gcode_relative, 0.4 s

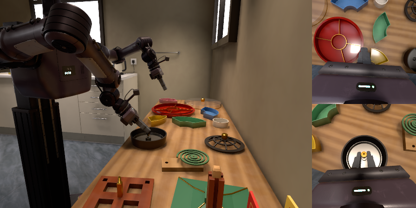R 434 62 63, 62 32 -71, 50 -87 4, 17. L 409 415 186, 45 7 -89, 17 -99 1, 0. Base. Camera 723 -651 363, -32 92 -24, 94 33 0

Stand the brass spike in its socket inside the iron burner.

T1 G91 G1 X-0.1 Y0.0 Z-9.6 A0.0 B0.0 C0.0 S0.3
